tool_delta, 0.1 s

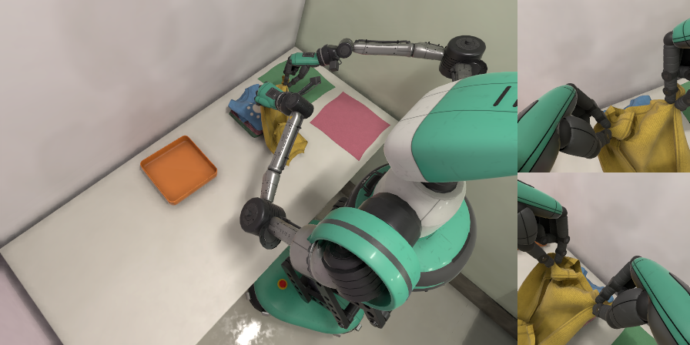R 182 803 791, -32 93 -18, -92 -26 30, 0, tips 15 37 125, 17 52 126, 7 45 63, -10 43 56, -22 41 51. L 111 806 705, 0 93 37, 76 24 -60, 0, tips 13 -42 122, 17 -56 124, 7 -45 63, -10 -43 56, -22 -42 51. Base. Camera 992, 9 88 46, 100 -10 0

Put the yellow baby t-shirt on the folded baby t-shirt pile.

R500502501500500500500t504534483i507468481m500500500r500500499l500500500 L499498501500500500500t506475488i504526487m500500500r500500500l500500500 B500500500
